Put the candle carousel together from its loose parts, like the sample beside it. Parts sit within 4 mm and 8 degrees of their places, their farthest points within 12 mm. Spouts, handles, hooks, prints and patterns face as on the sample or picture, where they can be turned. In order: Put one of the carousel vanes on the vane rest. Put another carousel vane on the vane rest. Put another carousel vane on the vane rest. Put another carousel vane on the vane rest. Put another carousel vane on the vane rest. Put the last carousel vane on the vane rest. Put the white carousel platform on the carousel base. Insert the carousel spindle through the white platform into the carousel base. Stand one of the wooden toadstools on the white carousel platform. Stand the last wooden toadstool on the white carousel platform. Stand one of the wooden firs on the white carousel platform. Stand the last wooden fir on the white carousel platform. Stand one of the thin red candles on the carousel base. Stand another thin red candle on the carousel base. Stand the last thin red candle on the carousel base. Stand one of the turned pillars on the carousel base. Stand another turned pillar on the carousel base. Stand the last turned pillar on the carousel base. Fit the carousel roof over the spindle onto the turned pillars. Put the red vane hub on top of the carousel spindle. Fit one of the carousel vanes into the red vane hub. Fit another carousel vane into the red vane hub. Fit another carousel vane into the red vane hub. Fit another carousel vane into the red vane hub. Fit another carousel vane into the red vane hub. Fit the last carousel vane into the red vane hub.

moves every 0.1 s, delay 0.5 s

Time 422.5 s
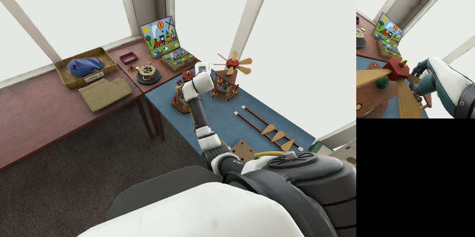C556 R528624402517586548501451587020t515529624i524563625m506565625r490543556l478542551e534625285

Rt500495500i500505500m500505500
Rt500491500i500511500m500510500r500499502l500498504
Rt500493500i500509500m500506500r500498506l500499503
Rr500499504l501498506
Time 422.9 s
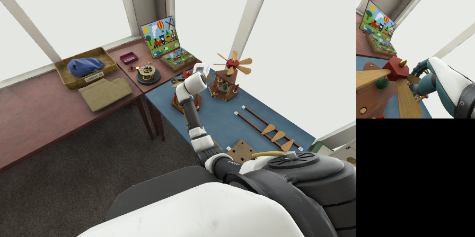C556 R528624400524586546513451586022t515528625i524563625m506566625r490543556l478542551e527624284

R499498499t501499500i500501500r500499503l500500503
Rr500500502l500500503
R499497498l500500502
R497491495r500500502
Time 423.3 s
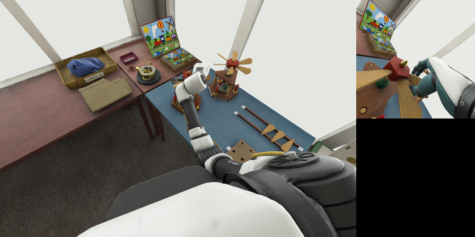C556 R528624400524586545513451586037t514521625i524572625m506574625r490542557l478541553e527624284

R496485492r500500502
R495483491r500500502l500500501
R496485492r500500502
R497490494
